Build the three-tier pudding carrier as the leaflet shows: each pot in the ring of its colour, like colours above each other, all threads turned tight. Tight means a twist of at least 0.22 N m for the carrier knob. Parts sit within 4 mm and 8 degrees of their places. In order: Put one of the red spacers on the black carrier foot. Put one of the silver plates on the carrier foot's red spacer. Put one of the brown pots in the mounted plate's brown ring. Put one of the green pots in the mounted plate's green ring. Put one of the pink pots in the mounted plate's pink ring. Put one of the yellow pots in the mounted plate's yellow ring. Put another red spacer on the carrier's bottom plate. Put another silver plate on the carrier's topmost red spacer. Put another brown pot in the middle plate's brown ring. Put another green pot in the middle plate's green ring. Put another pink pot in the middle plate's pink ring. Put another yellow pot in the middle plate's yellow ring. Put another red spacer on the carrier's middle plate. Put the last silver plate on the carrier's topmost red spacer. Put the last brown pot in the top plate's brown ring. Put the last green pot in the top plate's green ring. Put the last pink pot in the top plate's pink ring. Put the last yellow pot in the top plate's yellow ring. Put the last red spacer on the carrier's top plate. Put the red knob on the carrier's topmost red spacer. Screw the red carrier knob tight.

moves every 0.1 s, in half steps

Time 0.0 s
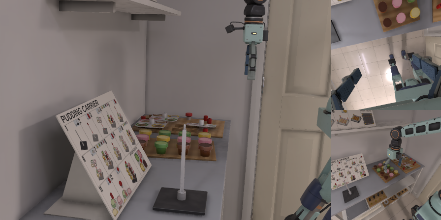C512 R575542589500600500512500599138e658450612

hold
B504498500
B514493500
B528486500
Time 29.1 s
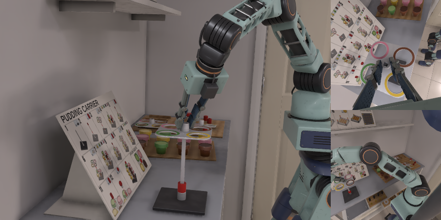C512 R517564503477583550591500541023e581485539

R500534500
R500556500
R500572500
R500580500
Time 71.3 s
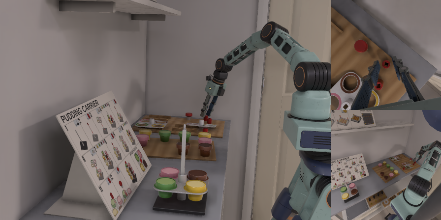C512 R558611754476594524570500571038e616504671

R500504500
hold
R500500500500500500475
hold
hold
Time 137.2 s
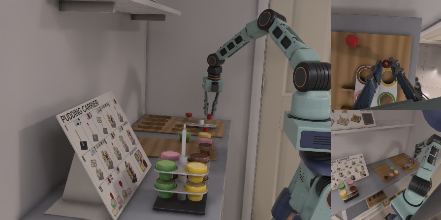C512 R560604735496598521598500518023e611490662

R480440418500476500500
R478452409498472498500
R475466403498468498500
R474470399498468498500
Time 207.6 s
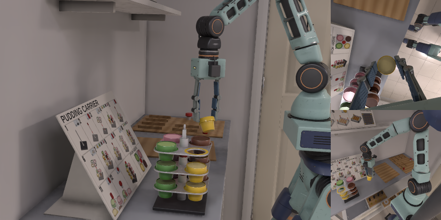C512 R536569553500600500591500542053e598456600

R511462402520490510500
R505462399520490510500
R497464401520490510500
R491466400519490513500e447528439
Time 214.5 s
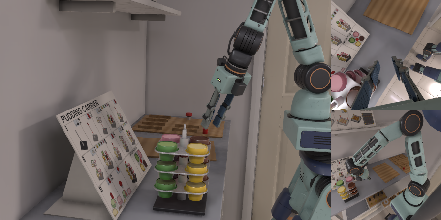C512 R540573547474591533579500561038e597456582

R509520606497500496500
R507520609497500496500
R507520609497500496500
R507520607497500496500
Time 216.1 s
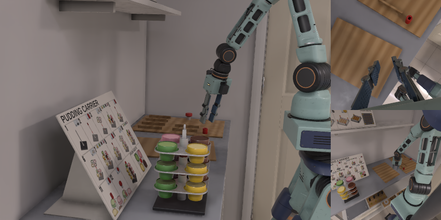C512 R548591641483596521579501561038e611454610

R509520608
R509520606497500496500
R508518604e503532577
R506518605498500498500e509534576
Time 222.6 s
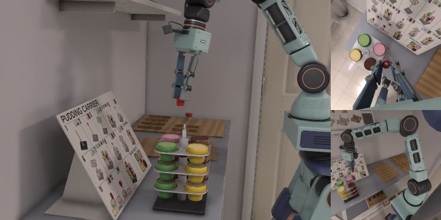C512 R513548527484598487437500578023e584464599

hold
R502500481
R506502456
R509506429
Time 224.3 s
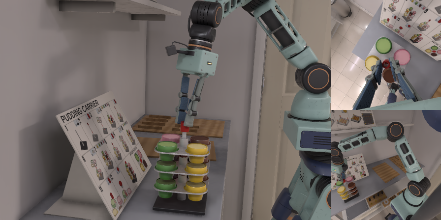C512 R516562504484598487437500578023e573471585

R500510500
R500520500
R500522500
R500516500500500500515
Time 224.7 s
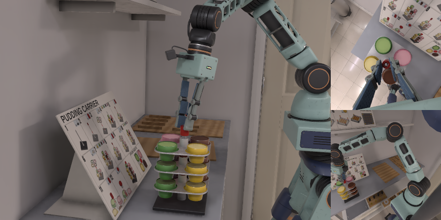C512 R516565504484598487437500578023e572472585

R502508500
hold
hold
R498496500
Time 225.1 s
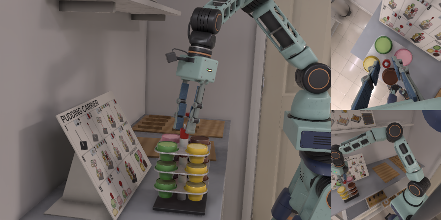C512 R517566504484598487437500578038e572472584

R498480502
R502460508500502500500e511488512
R504440530498506500500e525476526
R504430554498510500500e542464539
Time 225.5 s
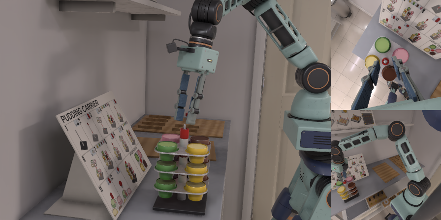C512 R517558506483598487439500579038e575469587

R508446580500514500500
R507472597500518500500
R506496605500520500500
R507508607500518500514
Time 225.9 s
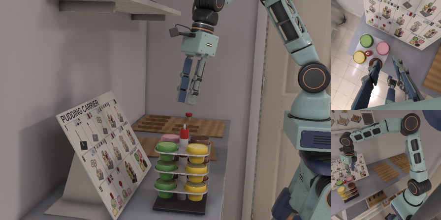C512 R518550526481597488449500586038e589460597

R506518605500518500500e558478536
R507522607500520500500e555480530
R508524604502520500500e553482520
R508524604502518502500e551484512
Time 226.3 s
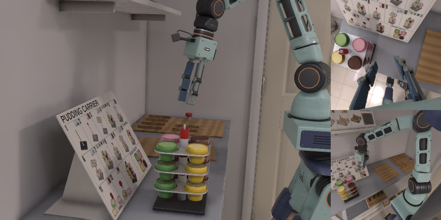C512 R520555549479597491462501593052e601455604

R508524604500518502500
R507524607500520500500
R508524604502520500500
R508524604502518500500
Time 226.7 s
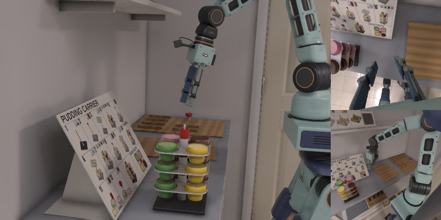C512 R521560572476597494476501597052e611453605

R508522604500518502500e525496511
R506522605500520502500
R507522607502520502500
R508522604502518502500
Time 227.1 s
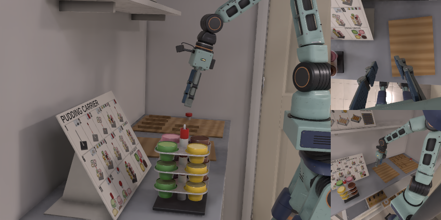C512 R523565596474597497490500600052e616452608

R508522604500520502500
R508524604500520502500
R508524604502518502500e501510536
R508522602502518502500e500512541
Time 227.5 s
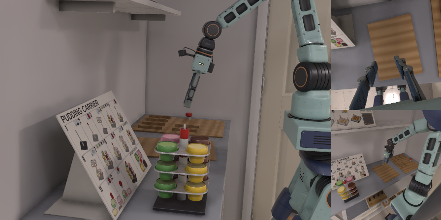C512 R525570619473596501505500600052e617454615

R508522604502520502500e499514539
R507522607502520502500e497516539
R506520605500520502500
R509522606500520502500
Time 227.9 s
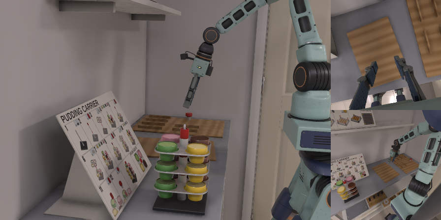C512 R526575642473596505519501598052e617458625

R508522604502520502500
R506522605502520502500
R506522605502520502500
R509522606502518502500
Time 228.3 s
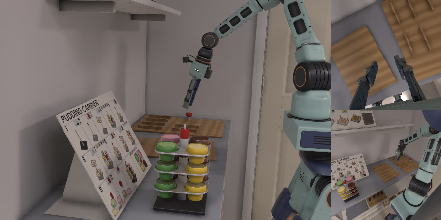C512 R528580665473596509534501594052e615463634

R508522604502518502500e497530545
R509522606502520502500e497532545
R508522604503520504500e494534542
R506522603503520504500e492536540
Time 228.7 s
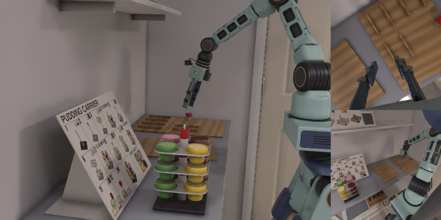C512 R530585688473595513547501588052e614470645

R506522605502520502500e490538541
R506522605502520502500e488540541
R508522604502520502500e489544539
R508522602504518501500e487548537
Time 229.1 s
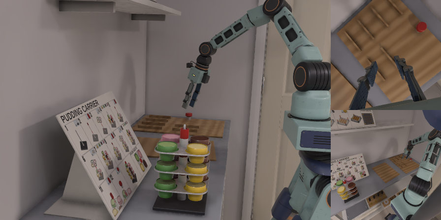C512 R532591711475595518560501580052e612480655

R508522602504518501500
R508522604503520504500
R506522605503520504500
R508522604502520502500
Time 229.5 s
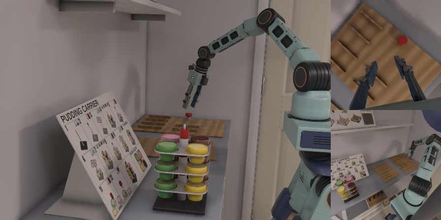C512 R534596734477595523571500571052e608493663

R504518593502518502500
R506516582504516501500
R504512562504510501500
R502508540502506502500
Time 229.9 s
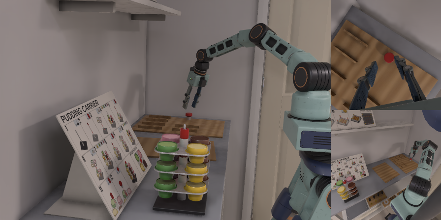C512 R535600752479594526578500563052e603508669

R500504518502504502500
hold
hold
hold
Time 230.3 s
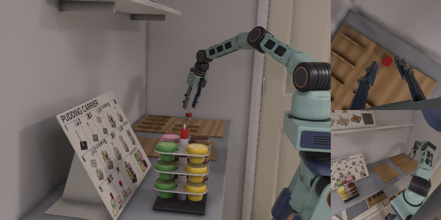C512 R535600754479594527579500561052e602510669

hold
hold
R501512504
R499524506
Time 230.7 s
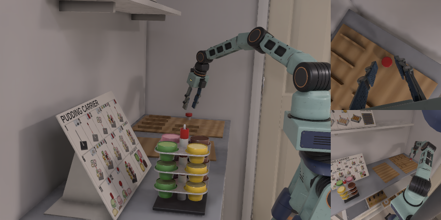C512 R535602755479594527579500561052e602510670

R499536506
R499538504
R500534502
R500522500
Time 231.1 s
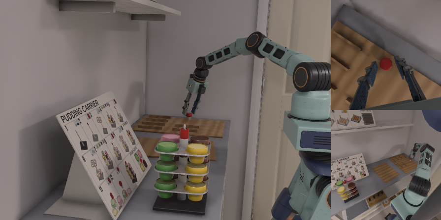C512 R535609756479594527579500561052e601515671

R502512500
hold
hold
R500498500500500500476
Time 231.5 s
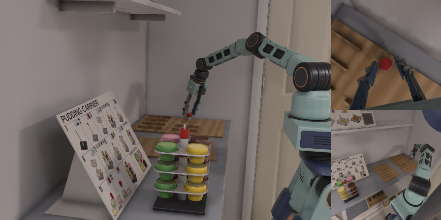C512 R535610756479594527579500561052e601516671

hold
hold
hold
hold
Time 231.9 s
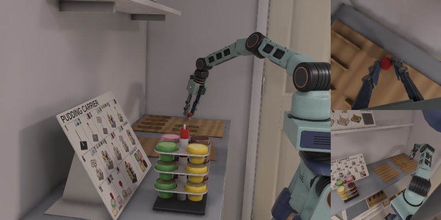C512 R535610756479594527579500561036e601516671

hold
R500498500
R499480496500500500490
R499460486500496500500e515466495
R498442458500488500500e529438490
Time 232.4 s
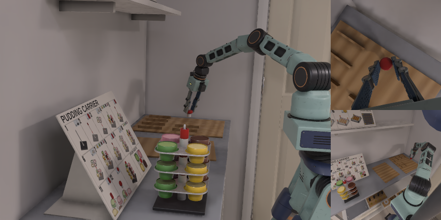C512 R535604753478594527577500563036e602512670

R493436432500480500500
R493442410500474500500
R490454398498470498500
R491468394498468498500
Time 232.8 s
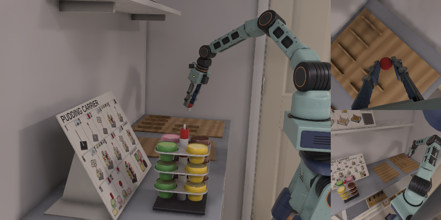C512 R533593733474594523563499577036e610493664

R491476392498466498500
R490478388498466498500e533452473
R491480392498466498500
R489482392498466500500
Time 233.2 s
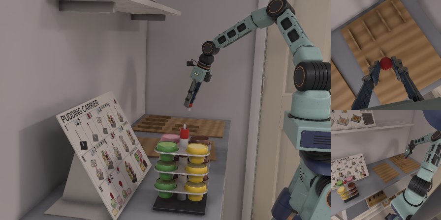C512 R531588709469594516542499591036e617481657

R489482390498466500500
R491480390498468498500
R490480388498468498500
R491480392498468498500e518478478
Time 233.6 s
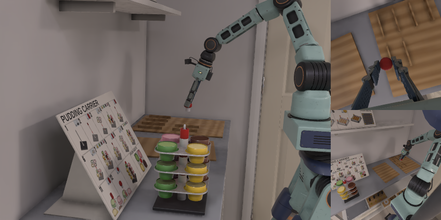C512 R529583685467594508519499598036e621472649

R491482392498466498500
R491482392498466500500
R489480392498468500500
R491480390498466500500
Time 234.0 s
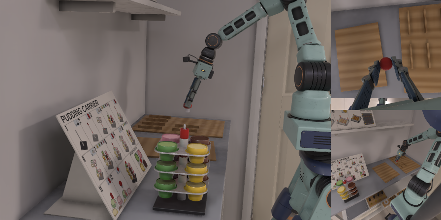C512 R528579661466594499494499600036e624467643

R491482392498466498500
R491480390498466498500e502490487
R491480390498468500500e500492490
R491480392498468500500e498494488
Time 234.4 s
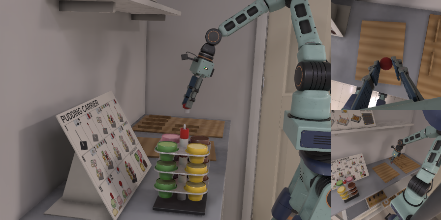C512 R526575637467594490470499595036e624464639

R491480392498468500500e492496489
R491480390498466498500e486496491
R491480392500468500500e482498493
R491480390498468500500e478500494
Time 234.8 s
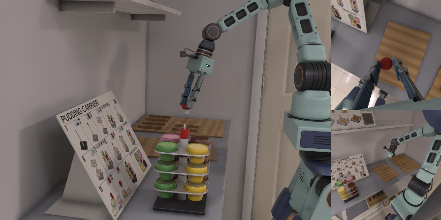C512 R524570613471594483447499585036e621462636

R493480389498466500500e472500493
R491480392498466500500e468502494
R491480390498468500500e462504493
R493480391500468500500e458506492
